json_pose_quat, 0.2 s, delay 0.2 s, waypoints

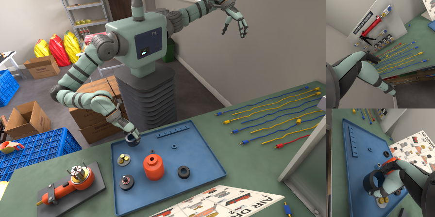R 379 -375 75, 0 0 -100, 97 24 0, 51, tips 13 7 105, 20 71 105, 5 70 105. L 455 233 362, 0 0 -100, -100 0 0, 81, tips 13 10 103, 18 -89 104, 3 -90 105. Base. Camera 846 -544 609, -61 47 -64, 67 73 -10
{"right": {"position": [0.379, -0.375, 0.075], "rotation": [0.001, 0.615, 0.788, 0.001], "gripper": 0.051, "thumb": [0.013, 0.007, 0.105], "index": [0.020, 0.071, 0.105], "middle": [0.005, 0.070, 0.105]}, "left": {"position": [0.455, 0.233, 0.362], "rotation": [0.000, -0.708, 0.707, 0.001], "gripper": 0.081, "thumb": [0.013, 0.010, 0.103], "index": [0.018, -0.089, 0.104], "middle": [0.003, -0.090, 0.105]}, "base": [0.000, 0.000, 0.000]}

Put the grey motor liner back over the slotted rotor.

{"right": {"position": [0.378, -0.402, 0.166], "gripper": 0.037, "thumb": [0.014, 0.027, 0.103], "index": [0.019, 0.061, 0.105], "middle": [0.005, 0.060, 0.103]}, "left": {"position": [0.455, 0.234, 0.362], "rotation": [-0.001, -0.707, 0.707, 0.000]}, "base": [0.000, 0.001, 0.000]}
